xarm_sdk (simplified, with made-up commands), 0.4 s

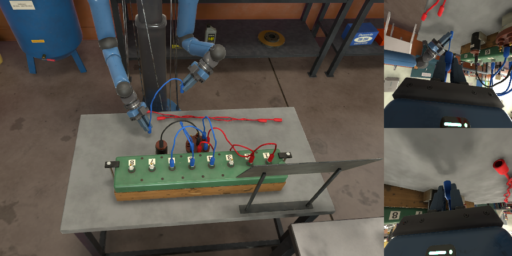R 488 11 856, 43 48 -76, -83 55 -12, 18. L 383 190 1043, 37 -68 -63, 87 49 0, 18. Base. Camera 1398 157 2038, -61 5 -79, 2 100 5
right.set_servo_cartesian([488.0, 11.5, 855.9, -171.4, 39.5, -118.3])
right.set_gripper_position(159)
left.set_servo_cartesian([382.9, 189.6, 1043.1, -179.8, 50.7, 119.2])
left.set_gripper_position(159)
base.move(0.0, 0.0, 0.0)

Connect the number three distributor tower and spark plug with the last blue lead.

right.set_servo_cartesian([487.6, 12.2, 864.5, -171.4, 39.6, -118.3])
right.set_gripper_position(1)
left.set_servo_cartesian([393.5, 196.0, 1048.7, -180.0, 51.2, 120.0])
left.set_gripper_position(0)
